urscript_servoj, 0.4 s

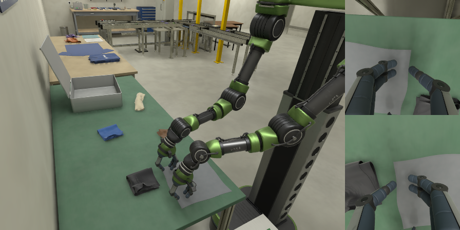R joints -7 17 69 -10 -49 -164, 624 -170 42, -4 0 -100, -99 9 4, 24, tips 0 -21 146, 12 20 147, -12 20 147. L joints -23 28 52 -17 -45 -152, 640 8 41, -5 0 -100, 100 -6 -5, 24, tips 0 21 145, 12 -20 146, -12 -20 147. Torso joints 738. Base. Camera 1002 522 817, -43 -75 -51, -88 47 4
servoj([-0.1194, 0.2940, 1.2054, -0.1744, -0.8580, -2.8593]) # right
rq_move(206) # right
set_thumb([0.000, -0.021, 0.146]) # right
set_index([0.012, 0.020, 0.147]) # right
set_middle([-0.012, 0.020, 0.147]) # right
servoj([-0.3980, 0.4861, 0.9085, -0.2906, -0.7891, -2.6600]) # left
rq_move(206) # left
set_thumb([0.000, 0.021, 0.145]) # left
set_index([0.012, -0.020, 0.146]) # left
set_middle([-0.012, -0.020, 0.147]) # left
set_torso([0.738])
set_base([0.000, 0.000, 0.0000])

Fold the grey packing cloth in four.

servoj([-0.1186, 0.3089, 1.1179, -0.1850, -0.7850, -2.8437]) # right
servoj([-0.3989, 0.5218, 0.7796, -0.3212, -0.6981, -2.6181]) # left
set_base([0.000, 0.000, 0.0002])
